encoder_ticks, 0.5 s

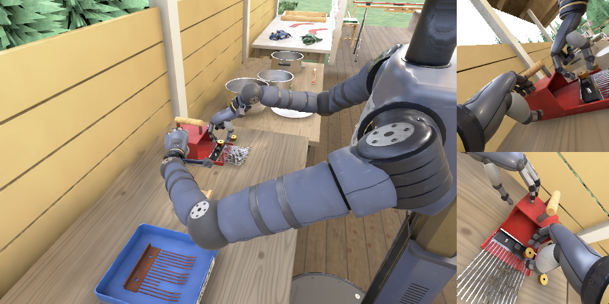R joints 35 38 -40 105 32 -73 31, 570 -186 49, 2 0 -100, 98 21 2, 32, tips 15 23 124, 24 70 125, 6 70 125, -10 41 61, -21 40 55. L joints 57 19 -78 62 -8 19 67, 656 -69 67, 35 -63 -69, -33 61 -72, 48, tips 15 -15 124, 21 -78 125, 4 -79 125, -13 -79 122, -28 -81 110. Torso joints 736. Base. Camera 157 630 628, 35 -74 -57, -91 -42 0
2448,2475,1590,3242,2413,1214,2399,32,15,23,124,24,70,125,6,70,125,-10,41,61,-21,40,55,2701,2268,1156,2758,1958,2266,2807,48,15,-15,124,21,-78,125,4,-79,125,-13,-79,122,-28,-81,110,736,0,0,2048

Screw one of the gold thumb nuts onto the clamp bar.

2601,2526,1482,3006,3007,1303,1581,33,15,22,124,24,71,125,6,71,125,-10,41,64,-22,40,58,2706,2257,1134,2730,1956,2268,2821,33,15,-15,124,20,-77,125,5,-60,121,-13,-79,122,-28,-81,110,737,0,0,2048
